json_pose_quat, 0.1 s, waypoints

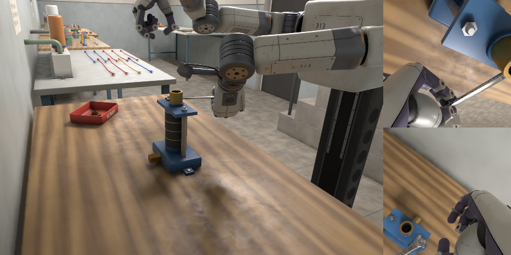R 683 -117 1071, -21 20 -96, 98 4 -21, 14, tips 17 26 107, 17 67 108, 6 43 74, -10 41 66, -22 39 59. L 558 -34 923, -50 -86 -14, 0 -16 99, 0, tips 14 -39 124, 23 -51 126, 6 -52 125, -10 -43 56, -22 -42 50. Base. Camera 1021 542 1136, -51 -77 -38, -84 55 3
{"right": {"position": [0.683, -0.117, 1.071], "rotation": [0.148, -0.694, -0.705, 0.003], "gripper": 0.014, "thumb": [0.017, 0.026, 0.107], "index": [0.017, 0.067, 0.108], "middle": [0.006, 0.043, 0.074], "ring": [-0.010, 0.041, 0.066], "little": [-0.022, 0.039, 0.059]}, "left": {"position": [0.558, -0.034, 0.923], "rotation": [0.625, 0.737, -0.165, -0.196], "gripper": 0.000, "thumb": [0.014, -0.039, 0.124], "index": [0.023, -0.051, 0.126], "middle": [0.006, -0.052, 0.125], "ring": [-0.010, -0.043, 0.056], "little": [-0.022, -0.042, 0.050]}, "base": [0.000, 0.000, 0.000]}

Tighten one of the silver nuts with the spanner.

{"right": {"position": [0.683, -0.117, 1.070], "index": [0.017, 0.068, 0.108], "middle": [0.007, 0.043, 0.073], "ring": [-0.010, 0.040, 0.066], "little": [-0.021, 0.039, 0.059]}, "left": {"position": [0.571, -0.017, 0.923], "rotation": [0.607, 0.722, -0.227, -0.242], "thumb": [0.020, -0.072, 0.107], "index": [0.018, -0.031, 0.115], "middle": [0.004, -0.036, 0.116], "ring": [-0.011, -0.043, 0.056]}, "base": [0.000, 0.000, 0.001]}
